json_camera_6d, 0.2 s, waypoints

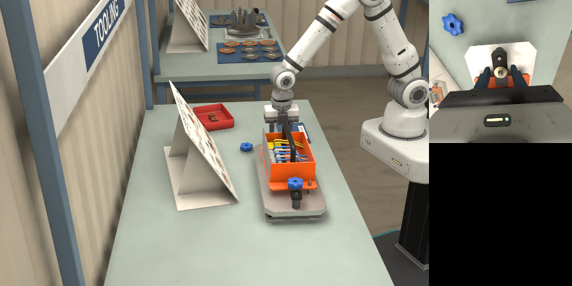R 225 -13 1739, 3 88 47, 100 -4 1, 46. Camera 905, -3 -88 -47
{"arm": {"position": [0.225, -0.013, 1.739], "rotation": [-0.029, -0.470, 0.882, 0.999, -0.040, 0.012], "gripper": 0.046}}

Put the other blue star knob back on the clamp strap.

{"arm": {"position": [0.226, -0.013, 1.739], "rotation": [-0.029, -0.468, 0.883, 0.999, -0.038, 0.013], "gripper": 0.056}}
